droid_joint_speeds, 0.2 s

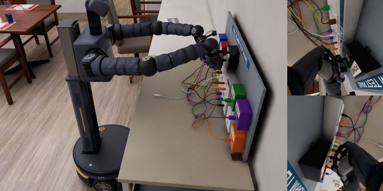R joints 100 24 -87 44 -63 71 -43, 758 -118 273, 46 86 -23, -9 -21 -97, 1, tips 17 34 106, 20 56 108, 6 45 63, -10 43 56, -22 41 51. L joints 95 5 -82 49 109 -48 155, 734 -135 279, 46 -89 3, 0 4 100, 4, tips 18 -33 106, 18 -61 108, 6 -43 75, -10 -40 66, -22 -39 60. Torso joints 597. Base. Camera 457 -1423 941, -9 82 -57, 100 8 -4

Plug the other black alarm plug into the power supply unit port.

[0.00, 0.00, 0.00, 0.00, 0.00, 0.00, 0.00, 1.00, 0.000, 0.000, 0.000, 0.000, 0.000, 0.000, 0.000, 0.000, 0.000, 0.000, 0.000, 0.000, 0.000, 0.000, 0.000, 0.00, -0.01, 0.00, -0.02, 0.00, -0.01, -0.01, 0.94, 0.000, 0.000, 0.000, 0.000, 0.000, 0.000, 0.000, 0.000, 0.000, 0.000, 0.000, 0.000, 0.000, 0.000, 0.000, 0.000, 0.000, 0.000, 0.00]
